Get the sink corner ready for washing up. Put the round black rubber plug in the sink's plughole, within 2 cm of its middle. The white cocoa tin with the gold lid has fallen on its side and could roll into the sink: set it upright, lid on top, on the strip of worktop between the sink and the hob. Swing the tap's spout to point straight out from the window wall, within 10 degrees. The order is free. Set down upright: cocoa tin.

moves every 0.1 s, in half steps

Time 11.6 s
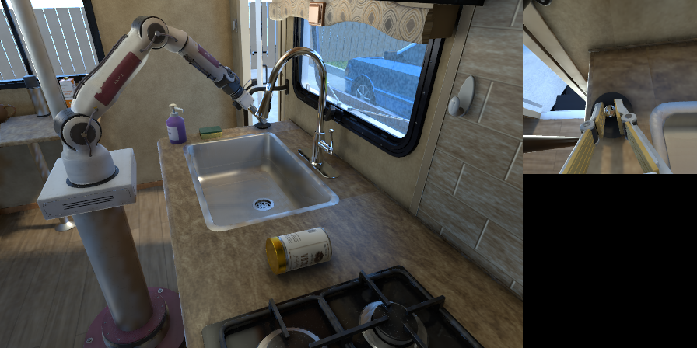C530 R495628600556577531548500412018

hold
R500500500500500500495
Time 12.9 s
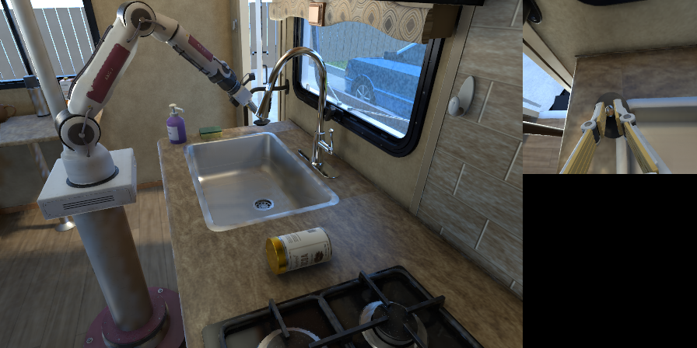C530 R494618581558575532549500413015

R491506371499498498500
R491522371499498498500
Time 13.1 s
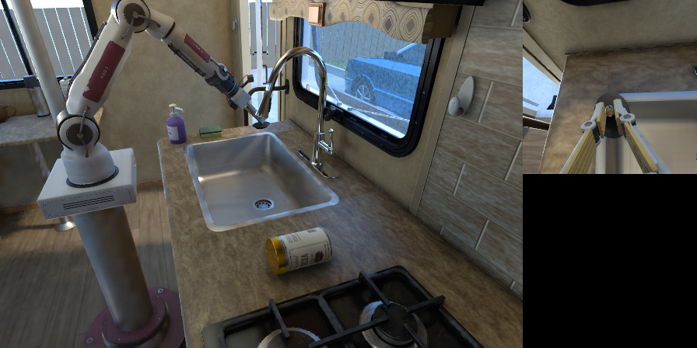C530 R494618570558575533550499413015

R491534374499498498500
R493548377
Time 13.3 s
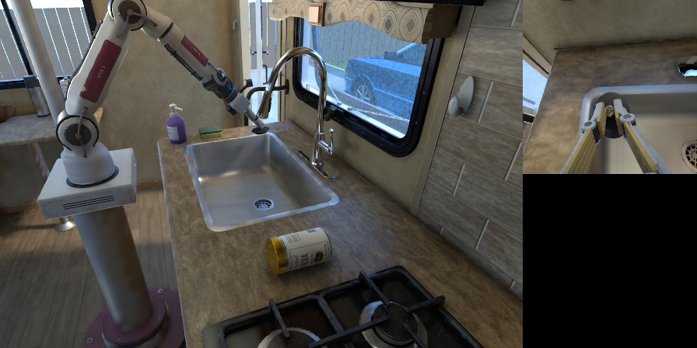C530 R493620559558574533551499414015

R495558380499498498500
R499566385498496501500
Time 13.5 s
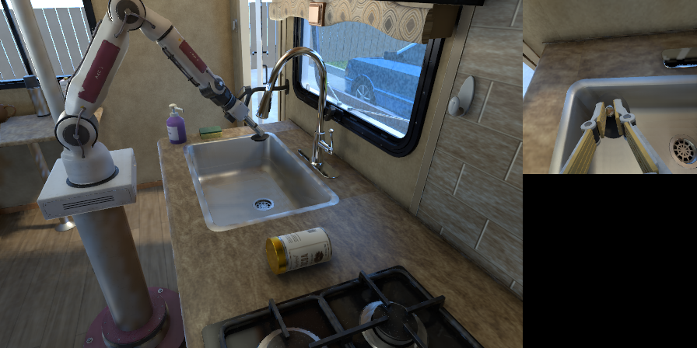C530 R492624549558574534551499414015

R499572390
R500568401
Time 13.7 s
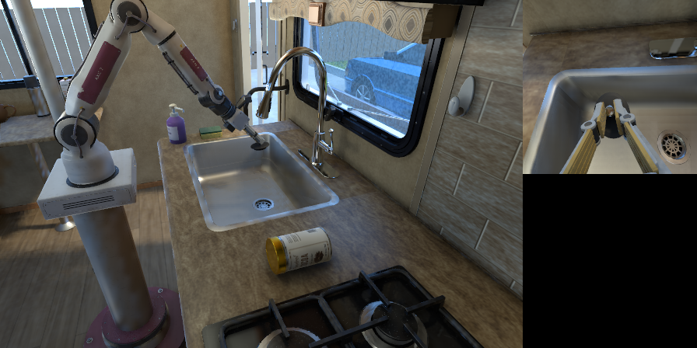C530 R493630540557574534552499415015

R500564414498498501500
R502548434
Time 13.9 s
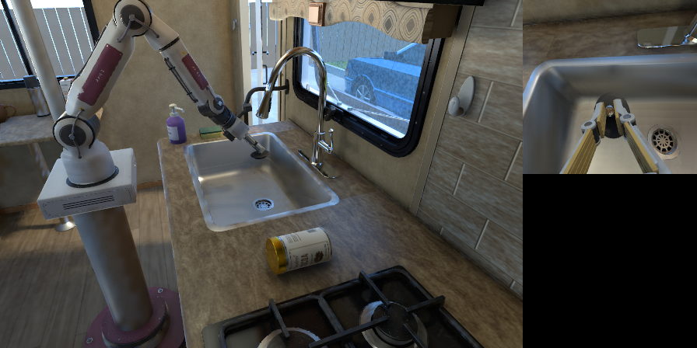C530 R492635534557575534553499415015

R501536453
hold
